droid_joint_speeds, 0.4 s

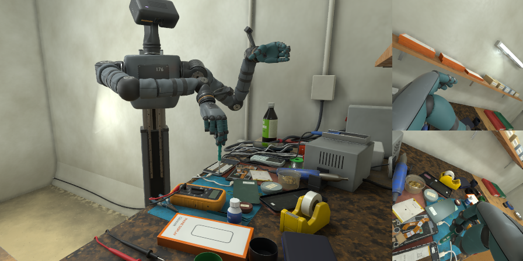R joints 77 -16 -91 86 33 -96 95, 390 194 122, 14 2 -99, 99 9 14, 0, tips 15 39 124, 25 55 125, 7 54 125, -10 43 56, -22 42 51. L joints -27 48 86 132 88 -64 70, 322 387 411, 79 -56 -24, -61 -76 -23, 96, tips 15 12 123, 21 -106 124, 4 -106 125, -13 -107 122, -28 -104 102. Torso joints 688. Camera 1174 -46 342, -96 20 -22, 20 98 -1

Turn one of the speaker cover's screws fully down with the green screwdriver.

[0.34, -0.04, -0.30, -0.02, 0.37, 0.23, 0.29, 1.00, 0.000, 0.000, 0.000, 0.000, 0.000, 0.000, 0.000, 0.000, 0.000, 0.000, 0.000, 0.000, 0.000, 0.000, 0.000, 0.00, -0.03, -0.02, 0.01, 0.00, 0.01, -0.02, 0.00, 0.000, 0.000, 0.000, 0.000, 0.000, 0.000, 0.000, 0.000, 0.000, 0.000, 0.000, 0.000, 0.000, 0.000, 0.000, 0.007]
